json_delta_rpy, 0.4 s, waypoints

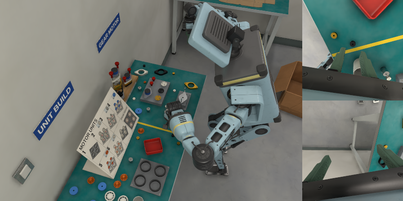R 345 -459 172, -1 20 -98, -12 97 20, 110. L 391 263 83, 0 0 -100, 75 -67 0, 34. Base. Camera 364 1060 1395, 11 -60 -79, -99 -13 -4

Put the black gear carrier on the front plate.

{"right": {"position": {"x": 59.3, "y": 139.5, "z": 0.3}, "rotation": {"roll": -0.8, "pitch": -3.8, "yaw": 27.5}}, "left": {"position": {"x": 0.1, "y": 0.1, "z": 0.1}}, "base": {"forward": 0.0, "left": 0.2, "turn_left": 0.0}}
